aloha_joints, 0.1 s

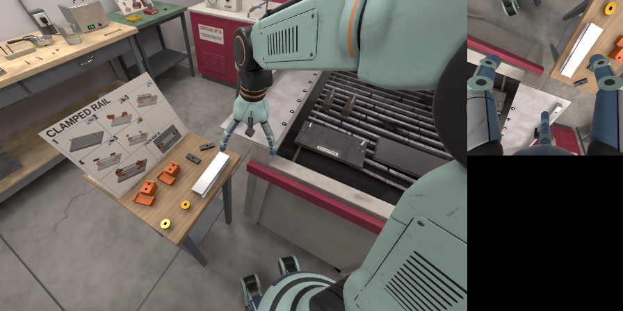R joints -11 3 104 -2 65 -31, 407 75 1113, 0 0 -100, 74 68 0, 142, tips 0 -82 147, 71 41 147, -71 41 147. Torso joints 269. Base. Head -12 52. Camera 49 196 1512, 60 -13 -79, -21 -98 0
[-0.185, 0.048, 1.814, -0.027, 1.135, -0.548, 1.00, 0.000, -0.082, 0.147, 0.071, 0.041, 0.147, -0.071, 0.041, 0.147, 0.269, 0.000, 0.000, 0.000, -0.209, 0.907]

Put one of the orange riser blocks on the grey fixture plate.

[-0.185, 0.044, 1.817, -0.028, 1.134, -0.548, 1.00, 0.000, -0.082, 0.147, 0.071, 0.041, 0.147, -0.071, 0.041, 0.147, 0.269, 0.039, 0.019, -0.008, -0.209, 0.904]
